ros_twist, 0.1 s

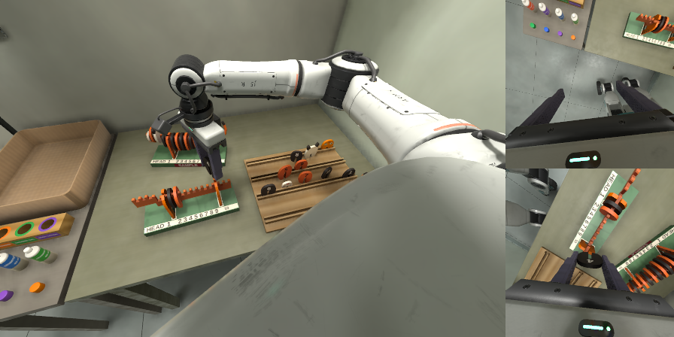R 486 -174 172, 0 0 -100, 100 5 0, 56. L 360 280 343, 0 0 -100, 0 -100 0, 128. Base. Head -38 49. Camera 131 -48 587, 51 -40 -76, -61 -79 0

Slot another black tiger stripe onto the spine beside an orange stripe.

right_twist: {linear: {x: 0.032, y: 0.130, z: 0.032}, angular: {x: -0.04, y: 0.04, z: -0.74}}
right_gripper: {position: 0.046}
left_twist: {linear: {x: 0.000, y: 0.000, z: 0.000}, angular: {x: 0.00, y: 0.00, z: 0.00}}
left_gripper: {position: 0.128}
cmd_vel: {linear: {x: 0.000, y: 0.000}, angular: {z: 0.00}}
head: {pan: 0.00, tilt: 0.00}
